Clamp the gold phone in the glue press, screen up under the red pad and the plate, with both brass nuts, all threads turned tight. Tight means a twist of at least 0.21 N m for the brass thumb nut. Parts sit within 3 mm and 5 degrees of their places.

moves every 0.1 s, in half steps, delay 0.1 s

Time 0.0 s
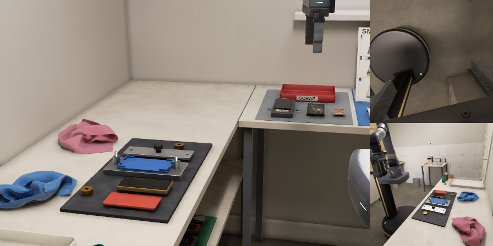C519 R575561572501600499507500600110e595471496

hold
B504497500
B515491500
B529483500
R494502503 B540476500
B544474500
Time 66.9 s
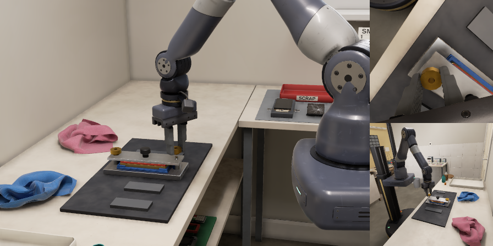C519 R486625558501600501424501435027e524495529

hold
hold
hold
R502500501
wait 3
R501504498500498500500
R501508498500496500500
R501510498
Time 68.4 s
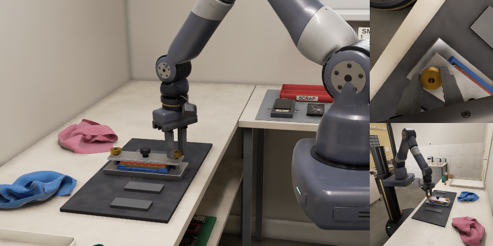C519 R486627558501600500423501436027e522497530

R500504500499614502500
R500504500500620500500
R500504500500620500500
R500504500499622502500
R500504500500618500500
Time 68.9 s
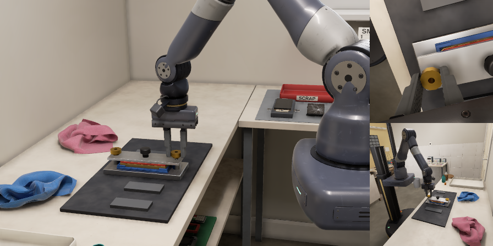C519 R486627558501600500402501520027e522497531

R500504500500620500500
R500504500500622500500
R500504500500620500500
R500502500502618501500
R502502501500620500500
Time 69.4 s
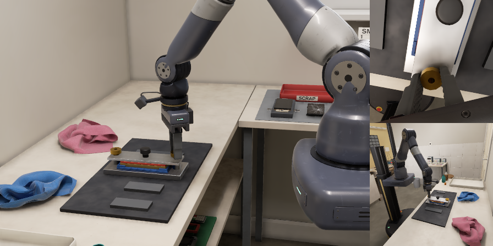C519 R486628558501600500474500597027e522497531

R502502501500620500500
R502502501502620501500
R500502500500620500500
R501502498500620500500
R503502499502618501500
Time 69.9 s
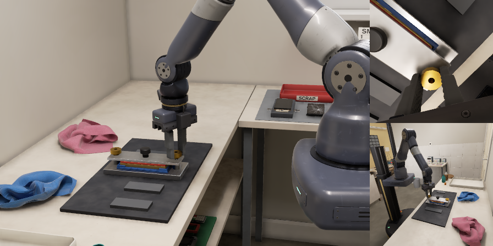C519 R486628558501600500576499565027e522497531

R503502499500620500500
R503502499500618500500
R501502498500620500500
R501502498500620500500
R501502498500618500500
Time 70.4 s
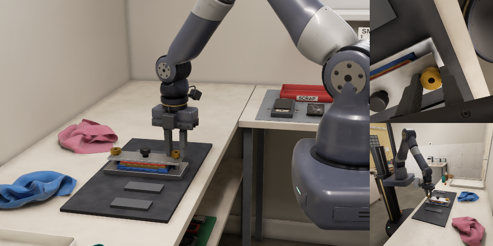C519 R486628558501600500587499451027e522497531

R501502498500620500500
R501502498500622500500
R501502498500620500500
R501502498500612500500
R501502498500572500500
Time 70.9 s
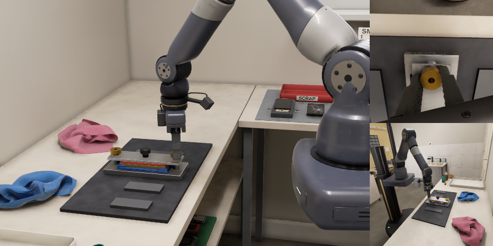C519 R486628558501600500495500400027e522497531

R501502498500526500500
hold
hold
R500502500500500500511
R500502500500492500500
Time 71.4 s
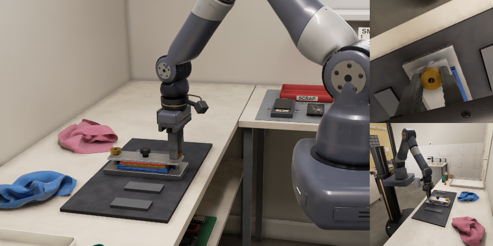C519 R486628558501600500464500407027e522497531

R503502499500452500500
R503500499500408500500
R501498498500386500500
R500498500500380500500
R500498500500380500500
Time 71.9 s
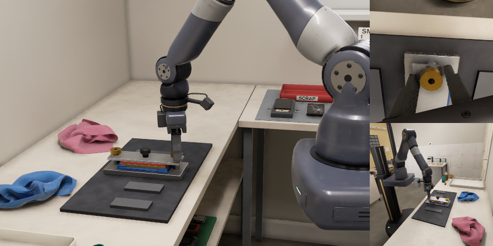C519 R486628558501600500521500402038e522498531

R503498499500382500500
R503498499500380500500
R502500501500380500500
R500500500500382500500
R500498500500382500500
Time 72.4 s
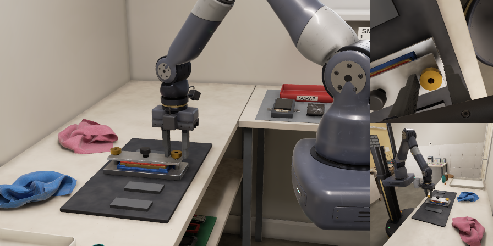C519 R486628558501600500594499465038e522497531

R501498498500380500500
R503498499500380500500
R503500499500380500500
R500500500500382500500
R500498500500382500500
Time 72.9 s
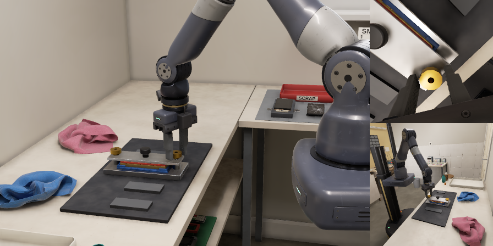C519 R486628558501600500564499577038e522497531

R500498500500384500500
R502498501500380500500
R503500499500382500500
R501498498500382500500
R501498498500382500500
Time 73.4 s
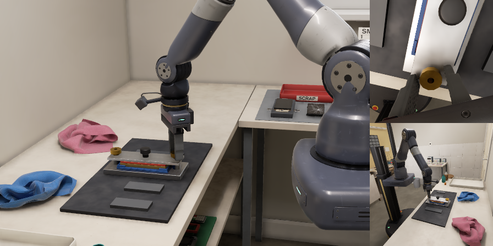C519 R486628558500600500459500591038e522497531

R500498500502382501500
R502500501502382501500
R502500501500382500500
R501498498500392500479
R501498498500432500500
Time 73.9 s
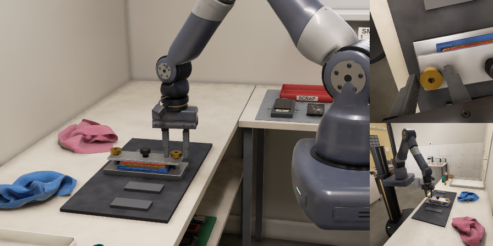C519 R486628558501600500400501504038e522497531

R501498498500484500500
R502500501500546500500
R502500501500594500500
R502500501500616500500
R502500501500616500500
